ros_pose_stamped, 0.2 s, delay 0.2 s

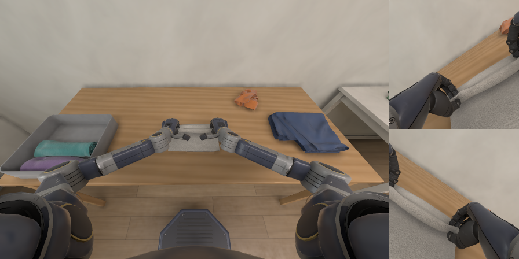R 567 -104 841, 36 11 -93, 93 1 36, 14, tips 15 32 124, 21 60 125, 4 61 125, -13 61 122, -28 63 109. L 565 100 841, 36 -10 -93, -93 2 -36, 7, tips 17 -39 123, 21 -61 125, 4 -61 125, -13 -57 122, -28 -58 109. Base. Head 0 52. Camera 109 0 1423, 62 0 -79, 0 -100 0
right_pose: {position: {x: 0.5672, y: -0.1037, z: 0.8413}, orientation: {x: 0.683, y: 0.705, z: 0.167, w: 0.095}}
right_gripper: {position: 0.0136}
right_thumb: {thumb_x: 0.0148, thumb_y: 0.0318, thumb_z: 0.1243}
right_index: {index_x: 0.0212, index_y: 0.0598, index_z: 0.1250}
right_middle: {middle_x: 0.0044, middle_y: 0.0610, middle_z: 0.1248}
right_ring: {ring_x: -0.0126, ring_y: 0.0606, ring_z: 0.1218}
right_little: {little_x: -0.0275, little_y: 0.0627, little_z: 0.1094}
left_pose: {position: {x: 0.5654, y: 0.1003, z: 0.8409}, orientation: {x: -0.682, y: 0.706, z: -0.165, w: 0.096}}
left_gripper: {position: 0.0070}
left_thumb: {thumb_x: 0.0174, thumb_y: -0.0388, thumb_z: 0.1231}
left_index: {index_x: 0.0213, index_y: -0.0609, index_z: 0.1252}
left_middle: {middle_x: 0.0039, middle_y: -0.0607, middle_z: 0.1250}
left_ring: {ring_x: -0.0129, ring_y: -0.0567, ring_z: 0.1215}
left_little: {little_x: -0.0280, little_y: -0.0585, little_z: 0.1094}
base: {forward: 0.0000, left: 0.0000, turn_left: 0.000}
head: {pan: -0.002, tilt: 0.902}

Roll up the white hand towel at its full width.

right_pose: {position: {x: 0.5649, y: -0.1038, z: 0.8410}, orientation: {x: 0.687, y: 0.716, z: 0.117, w: 0.047}}
right_gripper: {position: 0.0171}
right_thumb: {thumb_x: 0.0138, thumb_y: 0.0313, thumb_z: 0.1237}
right_index: {index_x: 0.0212, index_y: 0.0628, index_z: 0.1250}
right_middle: {middle_x: 0.0046, middle_y: 0.0636, middle_z: 0.1245}
right_ring: {ring_x: -0.0126, ring_y: 0.0599, ring_z: 0.1218}
right_little: {little_x: -0.0276, little_y: 0.0618, little_z: 0.1094}
left_pose: {position: {x: 0.5634, y: 0.1005, z: 0.8407}, orientation: {x: -0.689, y: 0.714, z: -0.114, w: 0.048}}
left_gripper: {position: 0.0174}
left_thumb: {thumb_x: 0.0151, thumb_y: -0.0287, thumb_z: 0.1243}
left_index: {index_x: 0.0213, index_y: -0.0636, index_z: 0.1249}
left_middle: {middle_x: 0.0039, middle_y: -0.0644, middle_z: 0.1249}
left_ring: {ring_x: -0.0129, ring_y: -0.0647, ring_z: 0.1215}
left_little: {little_x: -0.0270, little_y: -0.0666, little_z: 0.1094}
base: {forward: 0.0001, left: 0.0000, turn_left: 0.000}
head: {pan: 0.000, tilt: 0.902}
